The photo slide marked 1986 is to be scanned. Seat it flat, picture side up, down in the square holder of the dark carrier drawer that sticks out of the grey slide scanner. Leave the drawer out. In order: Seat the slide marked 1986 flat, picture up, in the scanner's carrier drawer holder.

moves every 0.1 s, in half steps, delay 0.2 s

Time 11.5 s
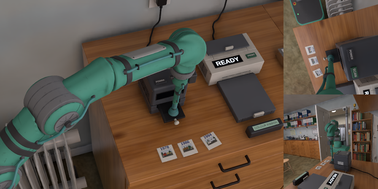C554 R537778432500600500476500597040e461687375

hold
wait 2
R498506498500500500460
R498512498
R500514498
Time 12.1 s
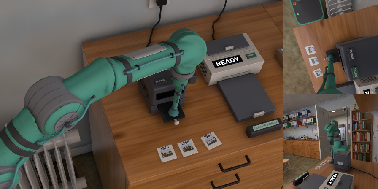C554 R537778432500600500476500597040e461687374

R500510498
hold
R500500496
R501500492
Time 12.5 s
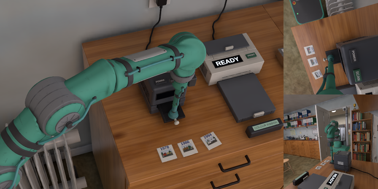C554 R537782432500600500476500597000e462687375

R503500488
R504500483
R506500479
R506500477
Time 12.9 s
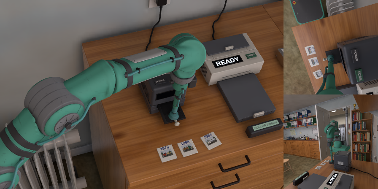C554 R537782430500600500476500597000e462687374

R506500477
R506500477
R506500481
R503500486
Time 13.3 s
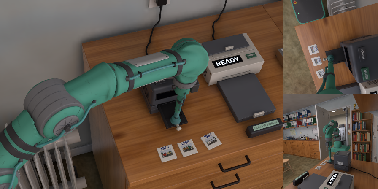C554 R539782426500600500477500597000e462686372

R503500490
hold
hold
R500498496500498500530
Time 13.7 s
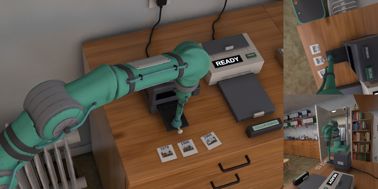C554 R539782424500600500477500597000e462685371

R500498498
hold
R502496500
R500488498
R499476494
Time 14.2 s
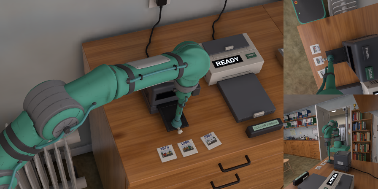C554 R539782424500600500476500597040e462685371

R504460483
R513450471
R523458451
R530476437
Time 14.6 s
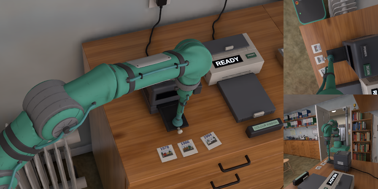C554 R540777423500600500476500597040e462683369

R528502441
R524524455
R513544473
R507550485
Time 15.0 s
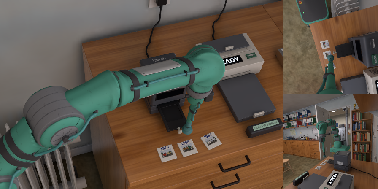C554 R546772411500600500476500597040e464682364

R501538494
R500524498
R498510498
hold
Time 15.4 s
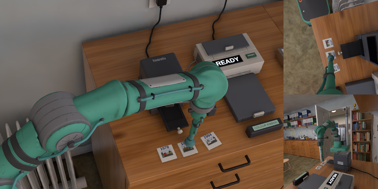C554 R549782407499600500476500597040e466684363

hold
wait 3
R500496500
hold
hold
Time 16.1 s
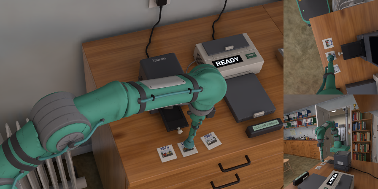C554 R548784407500600500476500597040e466684363

hold
R498510498500500500460
R498522498
R498528500
R498524500
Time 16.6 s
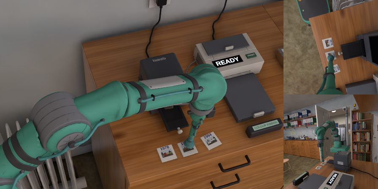C554 R549785407500600500476500597040e466685363

R498518498
R498510498
hold
R498502498
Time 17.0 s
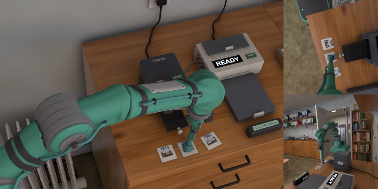C554 R548791408500600500476500597000e467687364

hold
hold
R500488496
R501470492
R505444485
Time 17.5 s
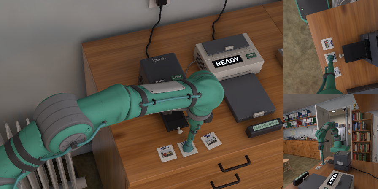C554 R548791408500600500476500597000e467686364

R501430486500502500500
R492428505
R483434530500502500500
R471450557500504500500
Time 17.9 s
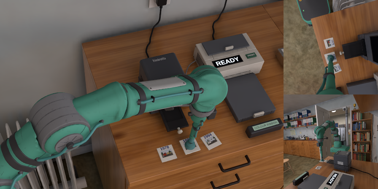C554 R549781405500600500477500597000e465683362

R465466574
R462488584500502502500
R464508582500504502500
R470526565
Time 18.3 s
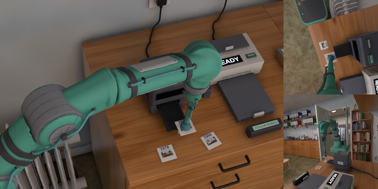C554 R543770417500600500478500598000e462681366

R479532548
R487530527
R493522511
R498510500
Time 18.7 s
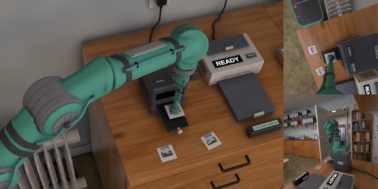C554 R537774432500600499480501598000e461686374

R500500498502500500500
hold
hold
hold
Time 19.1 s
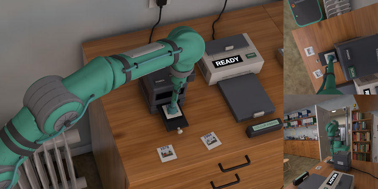C554 R536778433500600500480500598000e461687375

R500498498
hold
R500500498
hold
R500498498
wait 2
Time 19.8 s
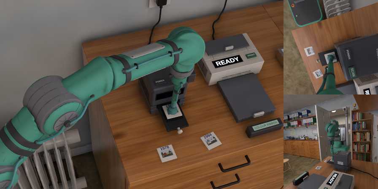C554 R536778433500600500480500598000e461687375

R500504498
R502512500
R500516500
R500514498
R500510498
R500506498
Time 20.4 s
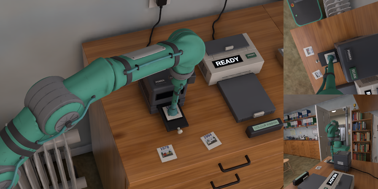C554 R536780433499600500480500598000e461688375

hold
R498502498500498500500
hold
hold
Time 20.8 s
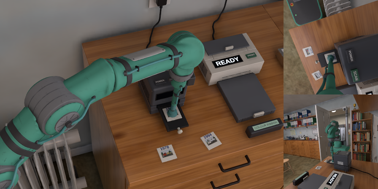C554 R536782433500600500480500598000e461688375

R500502498500500500530
hold
hold
hold
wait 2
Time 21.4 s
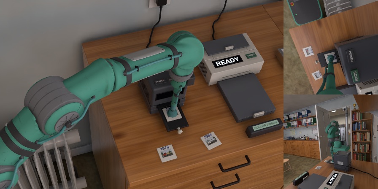C554 R536782433500600500479500598000e461688375

hold
hold
R498488498
R498474498
